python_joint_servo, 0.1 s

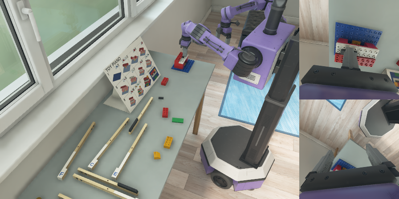R joints 111 65 76 134 -47 -105 40, 364 -196 902, 0 0 -100, -88 48 0, 94. L joints 104 -8 53 57 -32 -79 89, 562 -50 806, 1 0 -100, -24 97 0, 0. Torso joints 659. Base. Camera -211 1339 1763, 47 -59 -66, -79 -61 -1
right.servo_j([1.931, 1.126, 1.320, 2.336, -0.828, -1.840, 0.696])
right.gripper.move(0.094)
left.servo_j([1.812, -0.132, 0.919, 0.989, -0.564, -1.387, 1.550])
left.gripper.move(0.000)
torso.move(0.659)
base.move(0.000, 0.000, 0.000)

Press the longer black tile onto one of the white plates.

right.servo_j([1.934, 1.125, 1.321, 2.335, -0.824, -1.842, 0.697])
left.servo_j([1.824, -0.125, 0.919, 1.003, -0.552, -1.393, 1.552])
